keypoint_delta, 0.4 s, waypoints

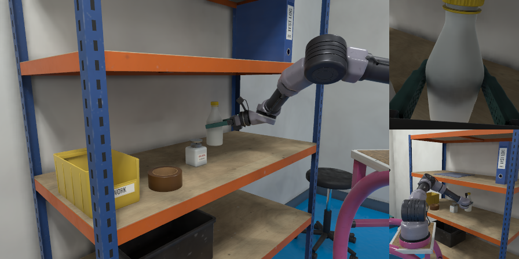R 69 203 1202, -92 22 31, 32 1 95, 68. Camera 339, 0 18 98, 100 1 0

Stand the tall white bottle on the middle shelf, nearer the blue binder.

R649494501502501533515500516
